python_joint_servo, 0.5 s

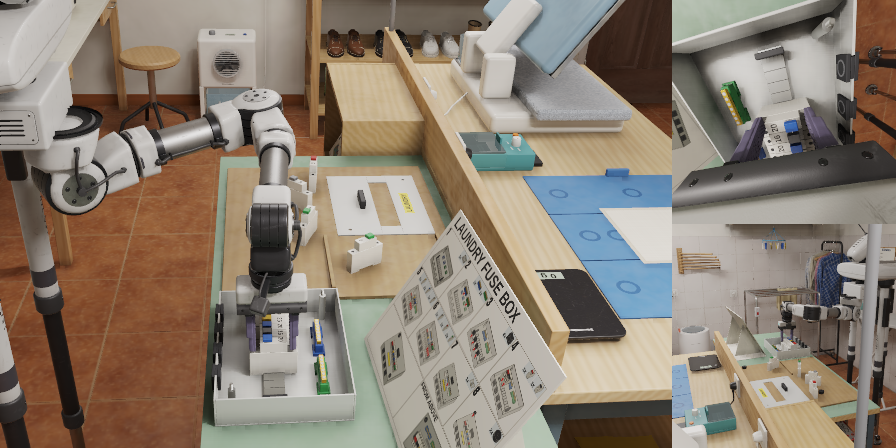R joints -29 98 90 124 84 85 -4, 582 -217 74, 1 0 -100, -100 0 -1, 55. Torso joints 652. Base. Camera 555 -1221 881, 11 86 -50, 99 -10 4
arm.servo_j([-0.511, 1.718, 1.579, 2.156, 1.467, 1.484, -0.068])
arm.gripper.move(0.055)
torso.move(0.652)
base.move(0.000, 0.000, 0.000)

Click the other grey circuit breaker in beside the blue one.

arm.servo_j([-0.605, 1.785, 1.426, 2.165, 1.327, 1.568, 0.011])
arm.gripper.move(0.058)
